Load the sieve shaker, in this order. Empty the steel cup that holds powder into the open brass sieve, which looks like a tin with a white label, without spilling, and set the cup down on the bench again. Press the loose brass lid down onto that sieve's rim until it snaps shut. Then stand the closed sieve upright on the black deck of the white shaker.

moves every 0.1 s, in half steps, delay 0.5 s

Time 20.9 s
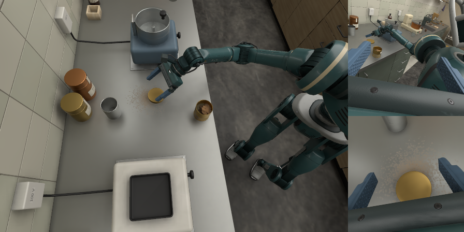C566 R488676359428563469461500592102e593670406 L652587250439506579579491561110e716652209

hold
hold
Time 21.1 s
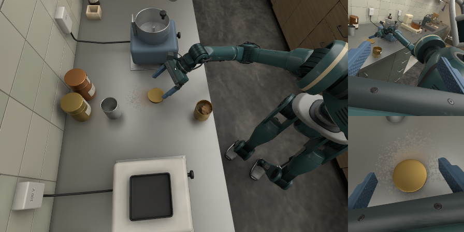C566 R493677362430564469459499591102e595671407 L652587250439506579579491561110e716652209

R484520493
R471540487500500500491
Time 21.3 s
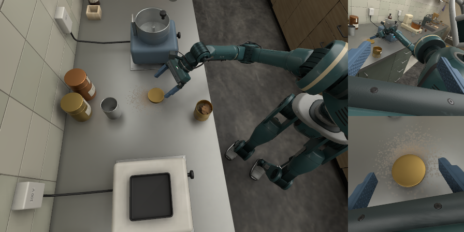C566 R493677362430564468458500591102e595671407 L652587250439506579579491561110e716652209

R469550485
R475550486
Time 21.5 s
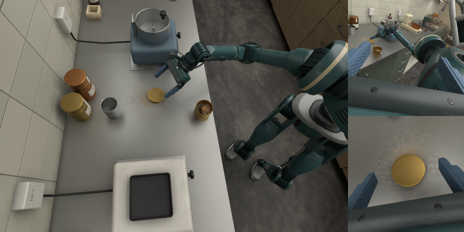C566 R493677362430564468458500591102e596671407 L652587250439507579579491561110e716652209

R484540491
R489528496500500500460
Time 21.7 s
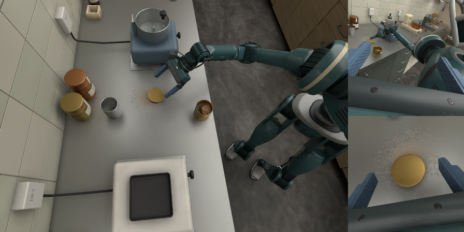C566 R492679362430564468458500591102e595671406 L652587250439506579579491561110e716652209

R496516499500500500460
R500506498500500500460
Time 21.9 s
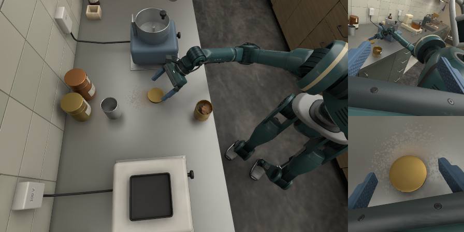C566 R489684360431565468458500591093e593671405 L652587250439507579579491561110e716652209

R500502500500500500460
R500502500500500500490
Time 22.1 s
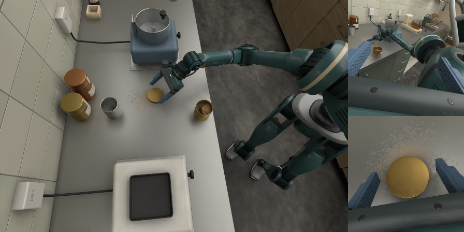C566 R487689359430564468458500591093e592672404 L652587250439507579579491561110e716652209

R500502500500500500490
R500502500500500500490
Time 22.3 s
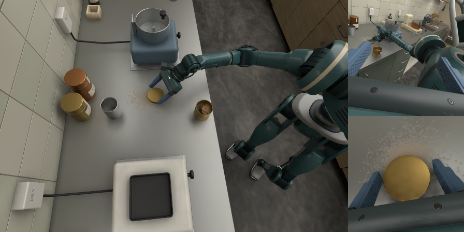C566 R486691359431565468458500591080e592672403 L652587250439507579579491561110e716652209

hold
hold
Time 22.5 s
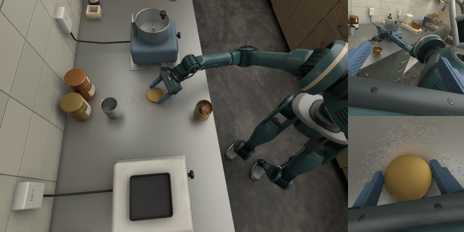C566 R486691359430564468458500591076e592672403 L652587250439507579579491561110e716652209

R506482499500498500500
R514462500500494500500
R538448495500484500500
R564450493500474500500
R579460490500468500500
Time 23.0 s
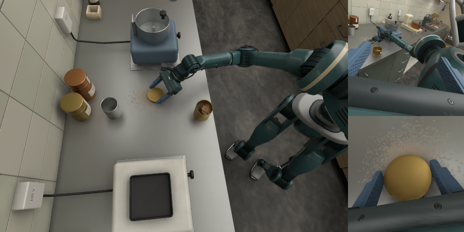C566 R486691359430564468458500591076e592672403 L652587250439506579579491561110e716652209

R583470489500464500500
R586474491500464500500
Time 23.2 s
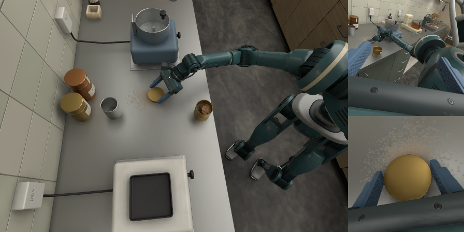C566 R487689359431564467457500590076e593672404 L652587250439507579579491561110e716652209

R586474491500464500500
R586474491500464500500
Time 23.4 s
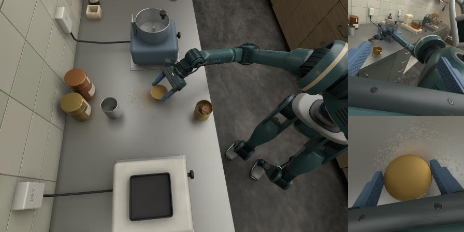C566 R494682358434564461449500586076e596671407 L652587250439506579579491561110e716652209

R586474491500464498500
R580476492500466498500
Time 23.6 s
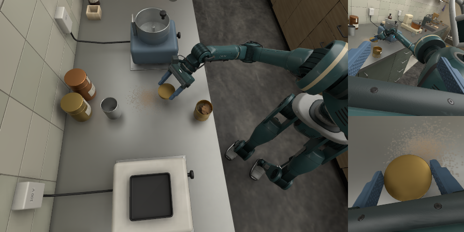C566 R503678357439564453438499579076e600671409 L652587250439506579579491561110e716652209

R572478493500468498500
R560482496498474500500
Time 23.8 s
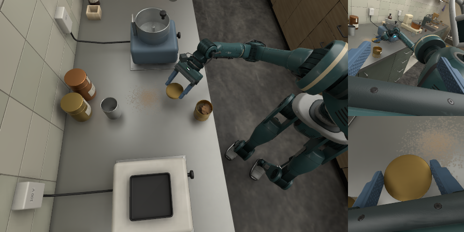C566 R509676356444564448431499573076e603671410 L652587250439506579579491561110e716652209

R546488496500480500500
R528494497
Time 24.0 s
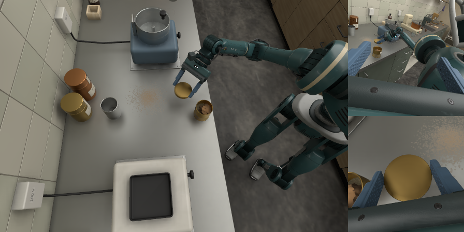C566 R521673355453564439420499561076e609672413 L652587250439506579579491561110e716652209

hold
hold
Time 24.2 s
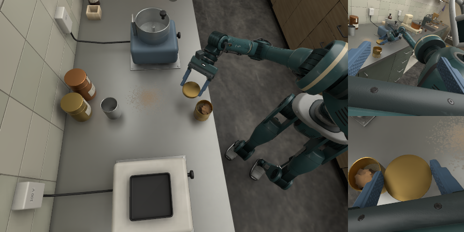C566 R529670354461565434414500551076e611671414 L652587250439506579579491561110e716652209

hold
R508500478490500504500
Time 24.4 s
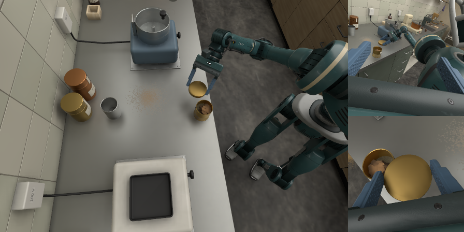C566 R533669354464564432411499546076e612672414 L652587250439506579579491561110e716652209

R517500456483500507500
R523500445479500510500
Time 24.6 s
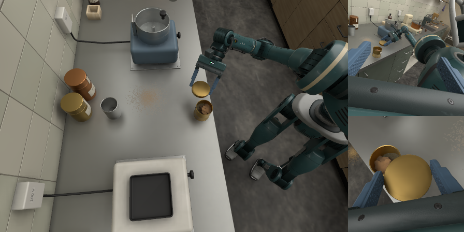C566 R535668354467565431410500543076e614672414 L652587250439506579579491561110e716652209

R523502443479498510500
R514508453485498507500
R506514464490500504500
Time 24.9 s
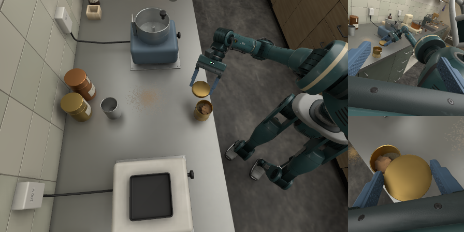C566 R535668354467565431410500543076e614672414 L652587250439507579579491561110e716652209

R500516478
R498514488
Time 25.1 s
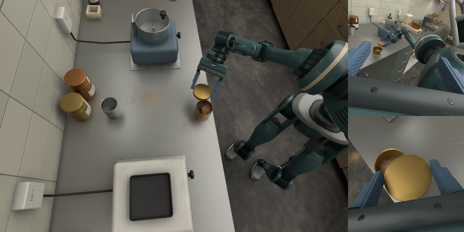C566 R537669349465559428410500543076e616675412 L652587250439507579579491561110e716652209

R497508492
R497504492
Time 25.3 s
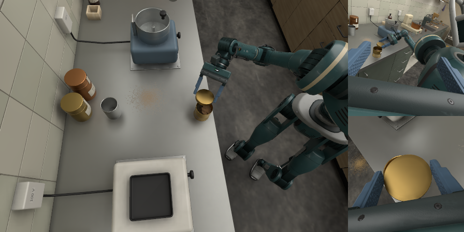C566 R539669343463553423410500543076e619679409 L652587250439507579579491561110e716652209

R495502493
R495500493
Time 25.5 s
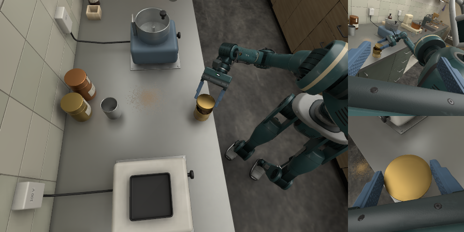C566 R540671338462549421410500543076e621681407 L652587250439507579579491561110e716652209

R497500492
R497502494
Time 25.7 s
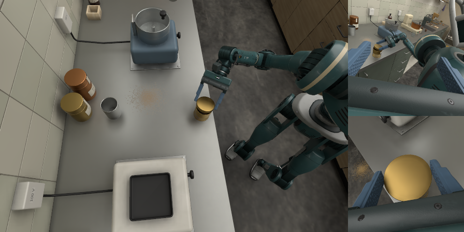C566 R539672337462549421410500543076e621682406 L652587250439507579579491561110e716652209

R497506496504500499500
R497510496510500496500
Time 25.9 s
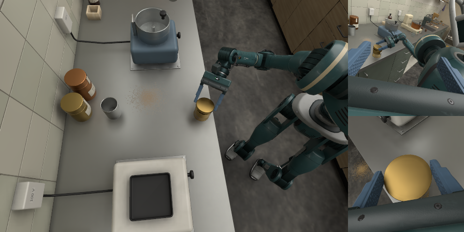C566 R539672337463549421410500543076e620682406 L652587250439507579579491561110e716652209

R499512496515500493500
R500512498519500491500
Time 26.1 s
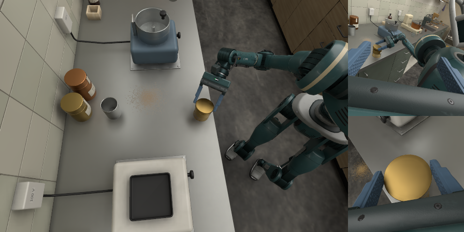C566 R539672336462549421410500543076e619682406 L652587250439507579579491561110e716652209

R500508500513500494500
hold
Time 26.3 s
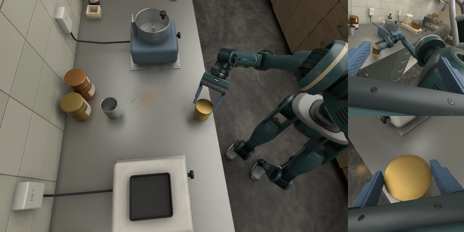C566 R538673335462549421410500543076e619682406 L652587250439507579579491561110e716652209

hold
R500510500506500497500
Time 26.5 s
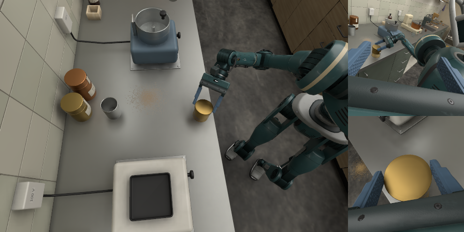C566 R538674335463552423410500543076e618681407 L652587250439507579579491561110e716652209

R498520498511500496500
R498526498510500496500
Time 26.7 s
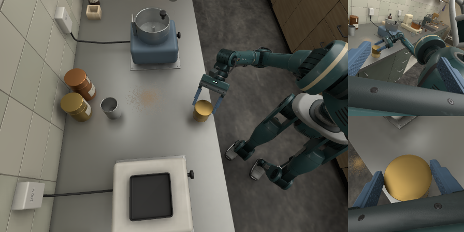C566 R538675335465558426410500543076e615678408 L652587250439506579579491561110e716652209

R500532500505500495500
R500532500506500497500
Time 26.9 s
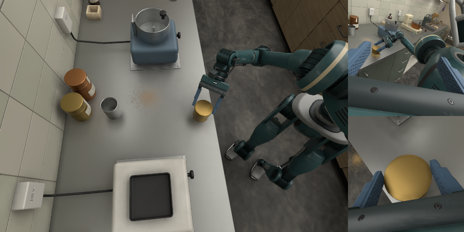C566 R538675335466560428410500543076e614678409 L652587250439506579579491561110e716652209

hold
hold
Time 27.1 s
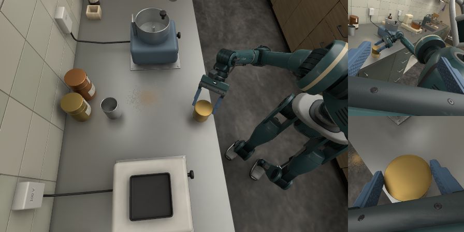C566 R538676334466562429410500543076e612676410 L652587250439506579579491561110e716652209

R500516500
R500500500
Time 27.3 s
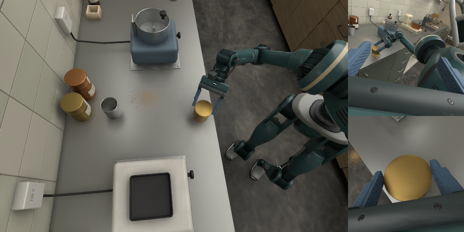C566 R538676334466563430410499543076e612676410 L653587250439506579579491561110e716652209

R500482500
R500462498
